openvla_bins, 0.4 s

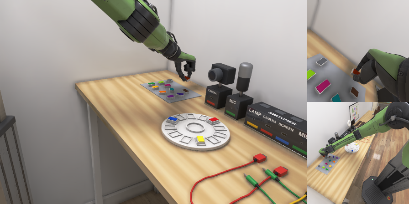R 145 -111 1075, 20 85 49, 79 -44 43, 5, tips 15 32 124, 15 61 125, 6 44 64, -10 42 56. Base. Camera 1245, 3 -91 -41

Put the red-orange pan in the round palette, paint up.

122 130 112 142 78 105 0 128 128 128 128 128 128 128 128 128 128 128 128 128 128 128
